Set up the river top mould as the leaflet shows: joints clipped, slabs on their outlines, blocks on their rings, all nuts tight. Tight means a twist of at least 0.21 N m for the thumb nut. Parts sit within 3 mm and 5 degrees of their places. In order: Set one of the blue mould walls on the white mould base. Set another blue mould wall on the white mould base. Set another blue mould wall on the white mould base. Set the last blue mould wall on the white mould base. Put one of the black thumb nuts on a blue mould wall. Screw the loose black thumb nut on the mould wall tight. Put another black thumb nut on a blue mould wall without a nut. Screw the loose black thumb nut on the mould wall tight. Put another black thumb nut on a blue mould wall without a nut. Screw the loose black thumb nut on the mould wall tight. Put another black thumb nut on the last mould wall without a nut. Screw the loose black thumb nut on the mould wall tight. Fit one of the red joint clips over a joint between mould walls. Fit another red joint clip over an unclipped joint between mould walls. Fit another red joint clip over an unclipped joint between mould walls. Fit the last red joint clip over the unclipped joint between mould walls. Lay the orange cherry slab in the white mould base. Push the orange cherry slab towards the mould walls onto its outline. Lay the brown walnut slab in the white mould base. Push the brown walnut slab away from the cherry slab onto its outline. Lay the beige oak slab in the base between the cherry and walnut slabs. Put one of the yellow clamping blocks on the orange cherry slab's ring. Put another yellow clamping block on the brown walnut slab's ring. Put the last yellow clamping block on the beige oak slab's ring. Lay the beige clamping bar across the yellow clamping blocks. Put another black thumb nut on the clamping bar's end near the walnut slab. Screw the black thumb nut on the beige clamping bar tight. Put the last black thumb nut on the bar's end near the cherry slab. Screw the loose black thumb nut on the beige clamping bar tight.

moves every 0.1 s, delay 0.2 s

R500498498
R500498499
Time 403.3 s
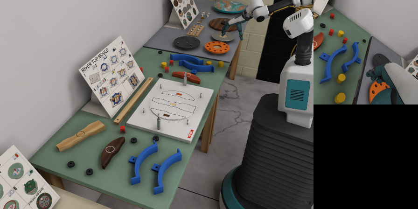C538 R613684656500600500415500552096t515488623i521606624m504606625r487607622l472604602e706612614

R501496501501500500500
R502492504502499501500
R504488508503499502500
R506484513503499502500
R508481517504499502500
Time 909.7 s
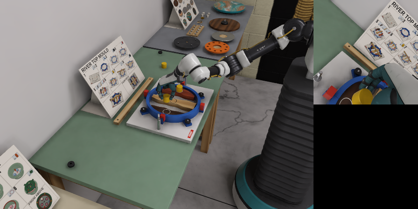C538 R509710531500600500407501538027t515525625i525566626m506567625r490543556l478542551e595685567

R502516501
hold
hold
hold
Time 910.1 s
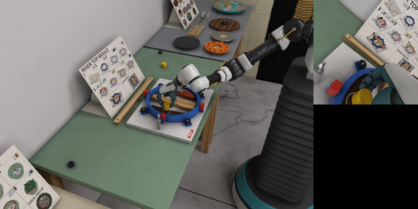C538 R509716531500600500408500539027t515525625i525566626m506567625r490543556l478542551e597688566

hold
R501498500
R501498499
R501497499
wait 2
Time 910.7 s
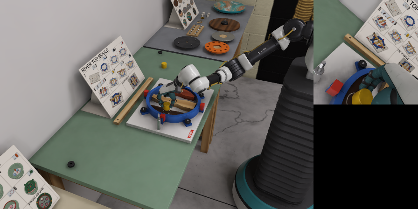C538 R509716530500600500408500539027t515525625i525566626m506567625r490543556l478542551e597688566

hold
R501505501
R501511501
R502514501
R502509501
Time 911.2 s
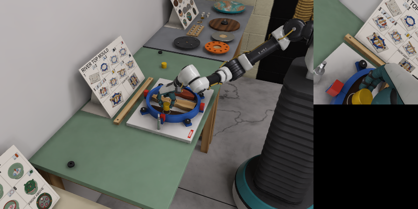C538 R509718530500600500408500539027t515525625i525566626m506567625r490543556l478542551e597689565

R502504500
hold
hold
hold
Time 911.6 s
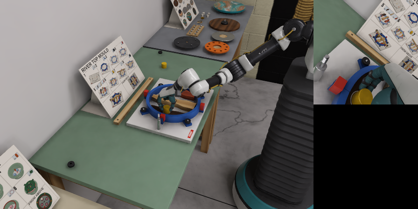C538 R509721531500600500408500539027t515525625i525566626m506567625r490543556l478542551e598690565

hold
R501499500
hold
R502499500
R502499501
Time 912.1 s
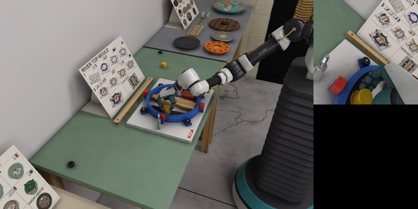C538 R509721531500600500408500539027t515525625i525566626m506567625r490543556l478542551e598690565

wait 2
R501498501
hold
R501498501
R501498501
hold
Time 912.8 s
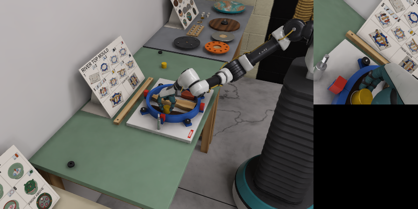C538 R509721531500600500408500539027t515525625i525566626m506567625r490543556l478542551e598690566

hold
Rt501509498i499495499m500497500
R501497500t500503500i500498500m500499500
Rt500499500i500501500m500501500
R501495500t500497500i500503500m500503500
R502490500499500501500t500495500i500505500m500505500
R502484500t500494499i499509499m500506499r500498504l500498504
R502480501t500497500i499506500m500503500r500499504l500499503
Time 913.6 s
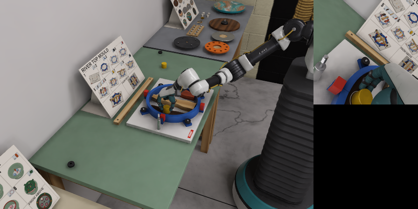C538 R509720531500600500408500539032t515522625i525568626m506570626r490543556l478542551e598689566

R501479501i499503500r500498507l501498506
R501485500t500501500r500500504l500500503
R501492500r500500504l500500503
Rr500500502l500500502
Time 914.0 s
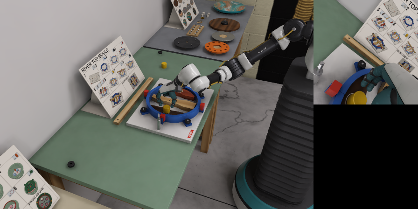C538 R509713531499600499408500539041t515518625i524575626m506574626r490541562l478540556e596688567

Rr500500502
hold
R501492500t500497500i500503500m500504500r500499501l501500501
R501483500r500499501
R501475500l500499501
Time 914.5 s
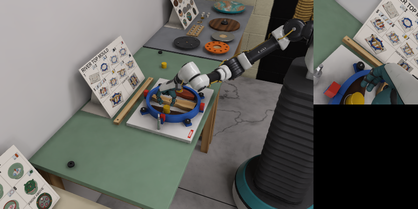C538 R509713531500600500408500539040t515519624i524575626m506574626r490541565l478540558e596687567

R502473500r500500501l500499501
R502479500
R502488500
hold
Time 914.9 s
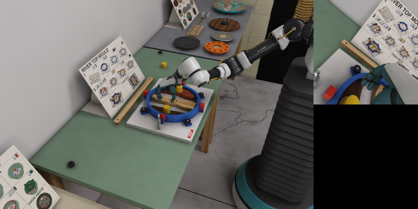C538 R509705531499600499408500539046t515516624i524578626m506578626r490540566l478539560e594684567

hold
hold
B497497498
B492493493
B486488487
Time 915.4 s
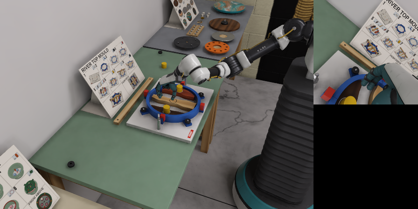C538 R509703531499600500408500539046t515516624i524578626m506578626r490540566l479539560e594684567

R501498504500500500500 B480484481
B475480477
B471477473
B468474470
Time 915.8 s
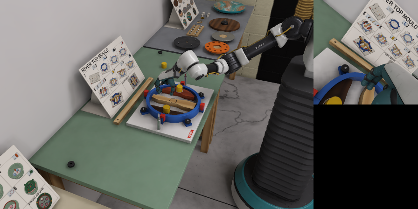C538 R507703548500600500410500543046t515516624i524578626m506578626r490540566l479539560e594684583

B466472468
B464471467
B464472467
B466473469
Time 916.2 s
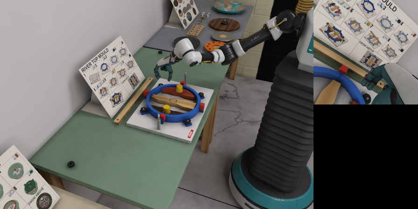C538 R507703588500600500415500552046t515516624i524578626m506578626r490540566l479539560e596684611

B468474470
B471477473
B475480477
B480484482
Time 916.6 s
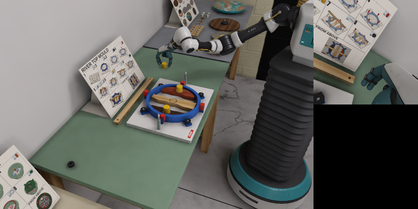C538 R509703619500600500419500559046t515516624i524578626m506578626r490540566l479539560e601684637

B486488487
B492493492
hold
hold
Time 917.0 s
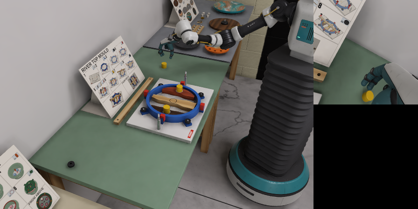C538 R513703638499600500422500562046t515516624i524578626m506578626r490540566l479539560e603684649

hold
hold
hold
hold
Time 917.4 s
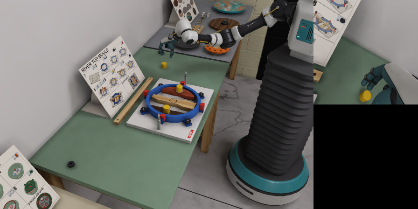C538 R512703638500600500422500563046t515516624i524578626m506578626r490540566l479539560e603684649

hold
hold
hold
R500498511500502500500
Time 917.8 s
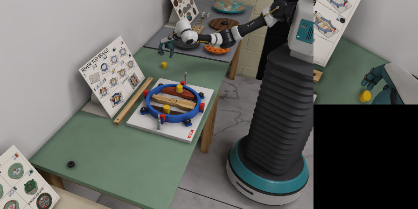C538 R512703638500600500422500563046t515516624i524578626m506578626r490540566l479539560e603684649

R499498524500504500500
R497499540500506500500
R496502547500507500500
R496513547500508500500
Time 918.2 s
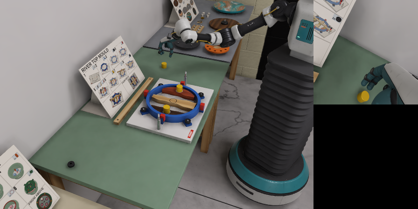C538 R511703646500600500425500566046t515516624i524578626m506578626r490540566l479539560e604682655

R497525539500507500500
R499537523
R501541511
R502538502
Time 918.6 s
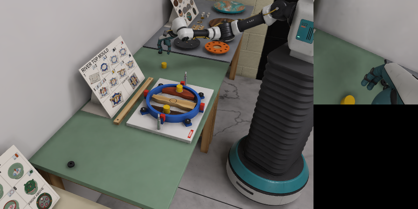C538 R509713662500600500431500572046t515516624i524578626m506578626r490540566l479539560e605679663

R502528500
R502515499
hold
hold
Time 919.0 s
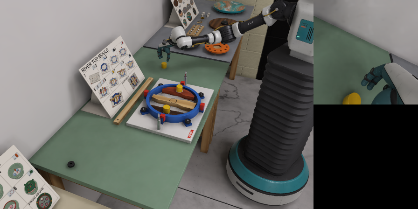C538 R510725662500600500431500572046t515516624i524578626m506578626r490540566l479539560e607684660

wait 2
R501498500
R501500500
R500502500
R501504499
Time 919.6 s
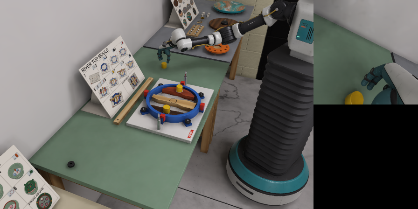C538 R509726662500600500431500572046t515516624i524578626m506578626r490540566l479539560e607684660

R501504499
R501503499
R501503500
R501503500
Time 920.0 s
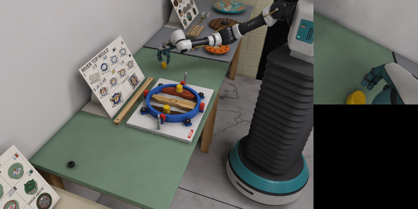C538 R509728662500600500431500572046t515516624i524578626m506578626r490540566l479539560e607685659

R501504500
R501504500
R502504500
R502503499
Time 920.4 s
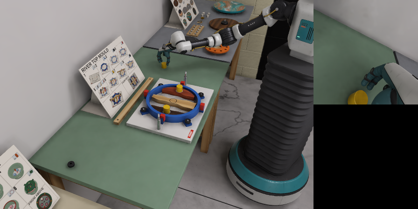C538 R509730662500600500431500572046t515516624i524578626m506578626r490540566l479539560e608685658

R502504499
R501504500
R501504500
hold
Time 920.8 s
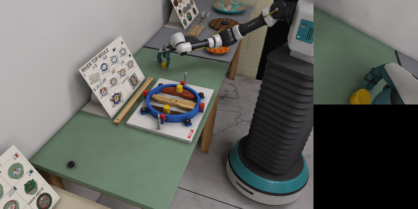C538 R509733662500600500431500572046t515516624i524578626m506578626r490540566l479539560e608686657

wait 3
R502498500
Rt500505500i500494500m500494500
hold
Rt500505500i500494500m500494500
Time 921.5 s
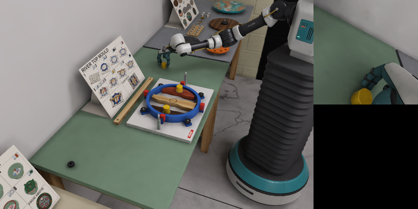C538 R509733662500600500431500572044t515517624i524577626m506577626r490540566l479539560e608686656

Rt500504500i500493500m500494500
Rt500504500i500493500m500494500
Rt500504500i500493500m500494500
Rt500499500i500498500m500494500
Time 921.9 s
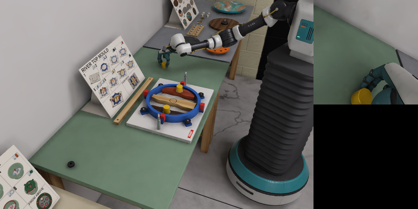C538 R509733662500600500431500572030t515522625i524567626m506568626r490540566l479539560e608686656

Rt500502499i500497499m500499499
Rt501508498i499495498m500498498r500500499l500500499
Rt501514497i499494498m500497498r500500497l501500497
R502491500t501512498
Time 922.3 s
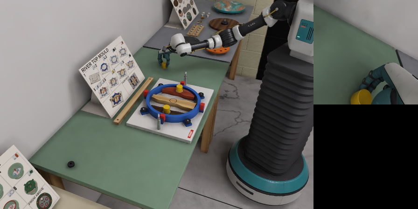C538 R509733662500600500431500572029t515522624i524566626m506566625r490540566l478539560e608686656

R501479500m500496499r500500497l501501497
R501464499r500500497l501501497
R502453498t501511498i499493499r500500497
R503449490500495500500r500500497l500500498
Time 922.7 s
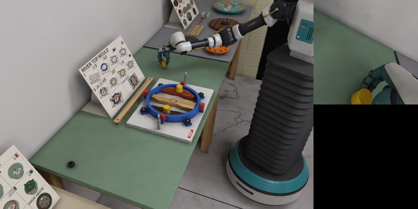C538 R509727662500600500431500572027t515523624i524566626m506566625r490540562l479540556e607684659

R504453476500489500500t501512497i499493498m500495498r500500497l500500498
R505466461500482500500t501512498l500500498
R506481450500478500500r500501497l500501498
R506493444500475499500
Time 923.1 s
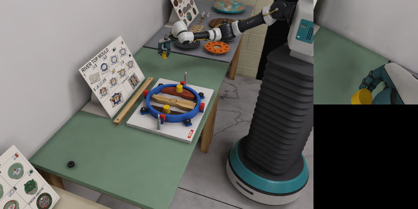C538 R510710654499600500422499563027t515523624i524566626m506566625r490540559l479540553e606680663

R506498443499474499500
R506498443499474500500r499501499l500501499
R507498444499475500500
R507498443500475500500
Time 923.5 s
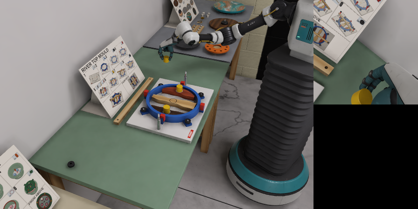C538 R512709632500600500405500532027t515523624i524566626m506566625r490541557l479541552e607685655

R507498443500474500500r500502499
R507498443499474501500
R507498443499474501500
R507498444499474500500
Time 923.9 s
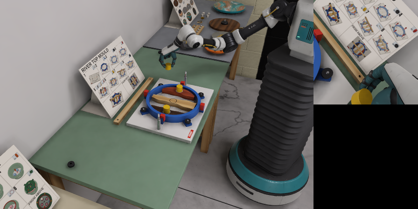C538 R514709610500600500400500498027t515523624i524566626m506566625r490543556l478542551e607690642

R507498443500474500500
R506497444500474500500
R507498444499475500500
R507497444499475501500
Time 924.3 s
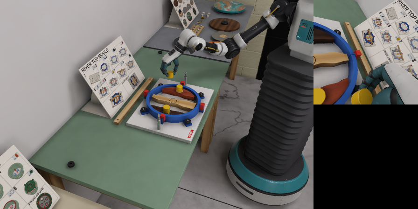C538 R516709585501600501409501459027t515523624i524566626m506566625r490543556l478542551e606691627

R508498443499474501500
R507500445500474501500
R507504448500476500500t502513497
R506510459500482500500
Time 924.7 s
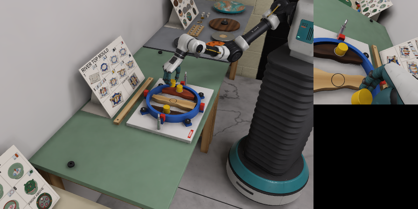C538 R518709566500600500425500434027t515523624i524566626m506566625r490543556l478542551e605686612

R504517477499489500500
R502518491
R502510499
R502501500500500501500
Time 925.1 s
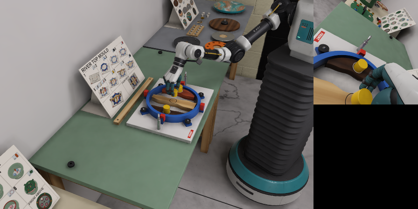C538 R519716554501600500438500421027t515524624i524566626m506566625r490543556l478542551e605683604

hold
hold
R501505499
R500511500
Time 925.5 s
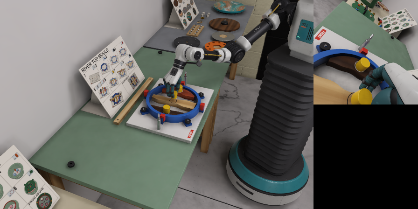C538 R519716554500600500438500421027t515524624i524566626m506566625r490543556l478542551e605683604

R500513500
R500509500
R501504500
hold
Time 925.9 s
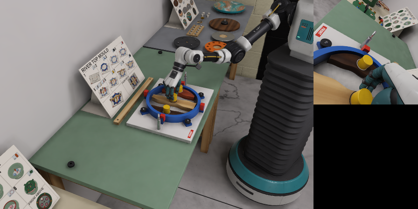C538 R519721554500600500438500421027t515524624i524566626m506566625r490543556l478542551e605684604

hold
hold
hold
hold
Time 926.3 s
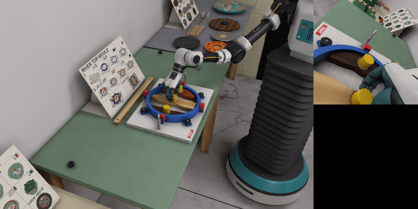C538 R519721554500600500438500421027t515524624i524566626m506566625r490543556l478542551e605684604

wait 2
R502497501t501510498i499494499m500496499
Rt501504499i500497499m500498499
R502497500t500499500i500501500m500501500
R501495500t500497500i500503500m500503500
R501490499t500496500i500505500m500505500
R501485500t500495500i500508500m500507500r500498504l500499503
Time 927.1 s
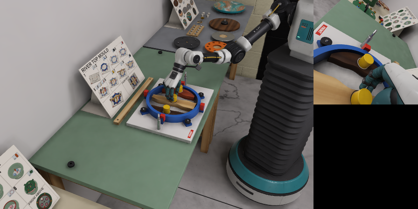C538 R519721554500600500438500421031t515521624i524568626m506567625r490543556l478542551e605684604

R502480500t500498500i500506500
R502479500r500498507l501498506
R502485500t500501500r500500504
R501492500t500501500r500500504l500500503
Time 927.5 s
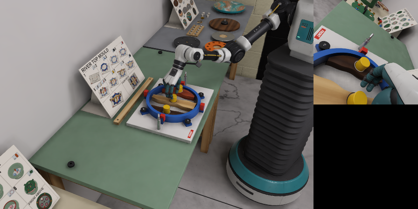C538 R519714554500600500438500421041t515518624i524575626m506574625r490541562l479540556e604683604

Ri499499500r500500502l500500502
Rr500500502l500500502
R502498500r500500502
R501491502500501500500t500499500i500501500m500501500
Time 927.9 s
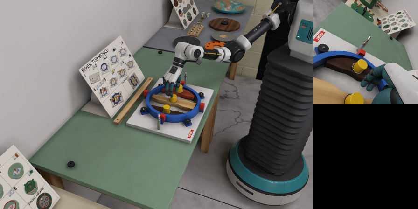C538 R519713554500600500438500421040t515519624i523574626m506574625r490541565l478539559e604682604

R500479505500503500500r500499501
R495471516500509500500m500501500
R490473533500519500500
R484482548500527500500
R481491555500531500500
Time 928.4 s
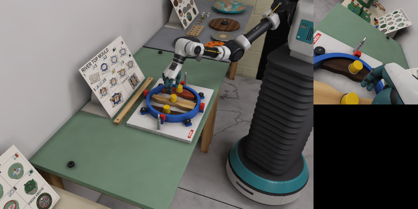C538 R517706558500600500432500426042t515518624i523575626m506575625r490540566l478540559e603682607

R481496556500532500500
R481498555500532500500
R484498548501528500500
R487498539501523500500
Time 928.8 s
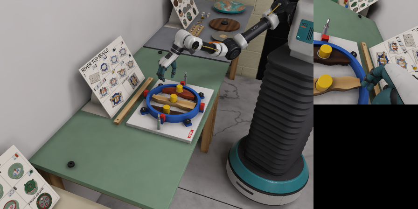C538 R510703579500600499408500460042t515518624i523575626m506575625r490540566l479540559e601684617

R492498526501515500500
R497499512500507500500
hold
hold
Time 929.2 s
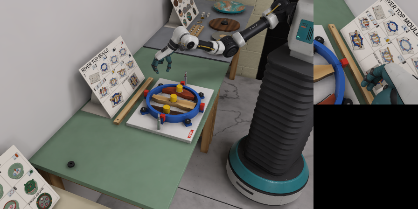C538 R504703594500600500401500488042t515518624i523575626m506575625r490540566l479540559e600683621

hold
hold
B502502498
B507505495
B512508492
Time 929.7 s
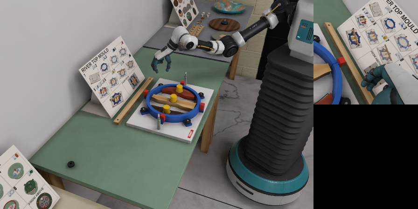C538 R504703594500600499401500488042t515518624i523575626m506575625r490540566l479540559e600683621

B517512489
B522516486
B527519483
B530522480
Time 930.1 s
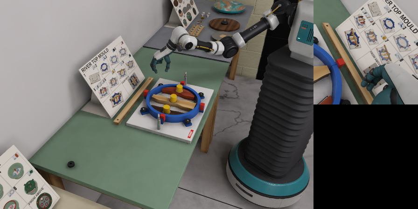C538 R502703592500600499400500491042t515518624i523575626m506575625r490540566l479540559e599683616

B534524477
B538527475
R501498500 B542529473
B545531470
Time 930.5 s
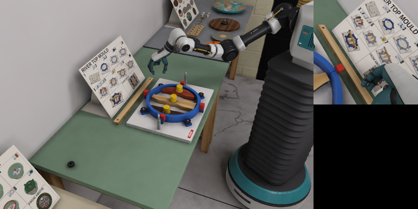C538 R498703588500600499400500497042t515518624i523575626m506575625r490540566l479540559e596683606

B547532469
B550535467
B551535467
B553536465
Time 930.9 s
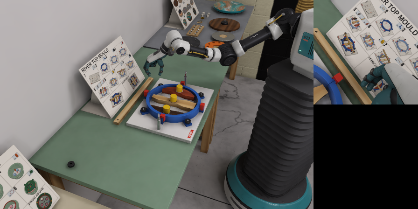C538 R492703583500600500400500506042t515518624i523575626m506575625r490540566l479540559e591683592

B553536465
B553537465
B552535467
B551535467
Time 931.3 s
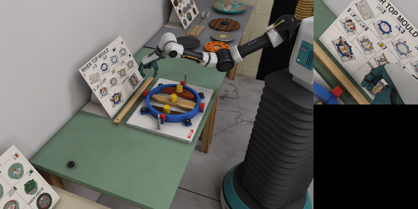C538 R485703578500600500401500516042t515518624i523575626m506575625r490540566l479540559e584683577

B549534467
B548533468
B546531470
B543530472
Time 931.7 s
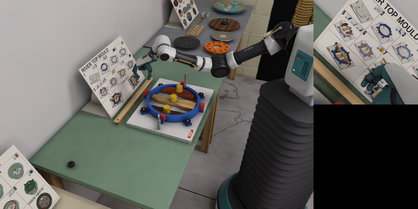C538 R477703574500600500403500526042t515518624i523575626m506575625r490540566l479540559e576683564

B539528474
B536525476
B532522479
B527519482
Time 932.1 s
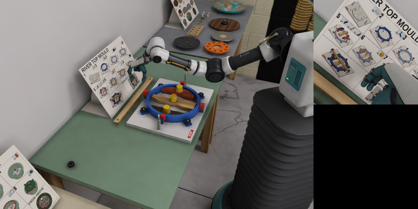C538 R470703571500600500406500534042t515518624i523575626m506575625r490540566l479540559e569683554

B523516485
B518513488
B513510491
B508506494
